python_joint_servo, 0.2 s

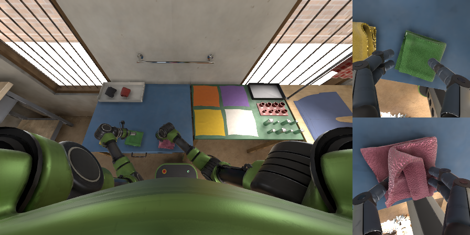R joints -45 2 84 18 -65 135, 357 75 790, -2 -23 -97, -8 -97 23, 63, tips 0 -40 145, 12 41 147, -12 40 147. L joints 38 -11 106 37 -103 55, 383 364 852, 25 10 -96, 6 -99 -9, 65, tips 0 42 145, 12 -40 146, -12 -40 146. Torso joints 719. Base. Head 0 63. Camera 95 1 1705, 45 0 -89, 0 -100 0
right.servo_j([-0.793, 0.036, 1.458, 0.319, -1.139, 2.365])
right.gripper.move(0.063)
right.move_thumb(0.000, -0.040, 0.145)
right.move_index(0.012, 0.041, 0.147)
right.move_middle(-0.012, 0.040, 0.147)
left.servo_j([0.669, -0.198, 1.843, 0.646, -1.798, 0.956])
left.gripper.move(0.065)
left.move_thumb(0.000, 0.042, 0.145)
left.move_index(0.012, -0.040, 0.146)
left.move_middle(-0.012, -0.040, 0.146)
torso.move(0.719)
base.move(0.000, 0.000, 0.000)
head.move(0.001, 1.101)

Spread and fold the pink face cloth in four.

right.servo_j([-0.816, 0.071, 1.414, 0.290, -1.155, 2.399])
right.gripper.move(0.055)
right.move_thumb(0.000, -0.035, 0.145)
right.move_index(0.012, 0.036, 0.147)
right.move_middle(-0.012, 0.035, 0.147)
left.move_thumb(0.000, 0.041, 0.145)
left.move_index(0.012, -0.041, 0.146)
head.move(0.003, 1.100)
